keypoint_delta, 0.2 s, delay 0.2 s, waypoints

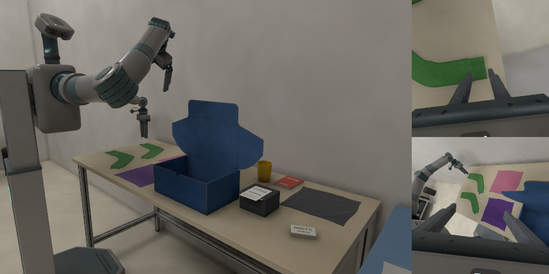R -224 23 1230, -21 70 68, 72 58 -37, 128. L -463 458 2003, 0 100 0, -65 0 76, 43. Base. Camera 528, 0 23 97, 100 0 0

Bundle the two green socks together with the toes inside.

R479471522482501486501492517 L500500500500501500500501500
